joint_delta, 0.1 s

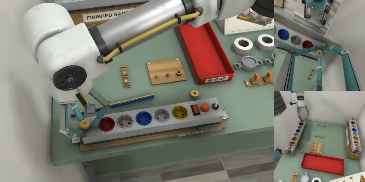R joints 115 1 -97 103 105 -80 19, 474 185 72, 0 0 -100, 17 98 0, 31, tips 0 -22 199, 19 11 200, -19 11 199. Torso joints 242. Camera 125 138 645, 58 -14 -80, -27 -96 -2

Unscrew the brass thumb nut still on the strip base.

R530496478499526527836501t500501500i500499500m501499500 T498
